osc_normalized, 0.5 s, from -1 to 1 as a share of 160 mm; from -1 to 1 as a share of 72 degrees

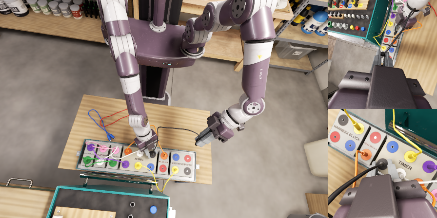R 568 45 60, 42 32 -85, 61 -79 1, 30. L 544 218 277, 41 -51 -76, -90 -10 -43, 11. Base. Camera 706 28 873, -42 6 -90, -8 99 11

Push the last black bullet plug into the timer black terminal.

[-0.091, -0.065, 0.198, 0.000, 0.000, 0.000, 0.35, 0.002, 0.001, -0.001, 0.000, 0.000, 0.000, 0.99, 0.000, 0.000, 0.000]
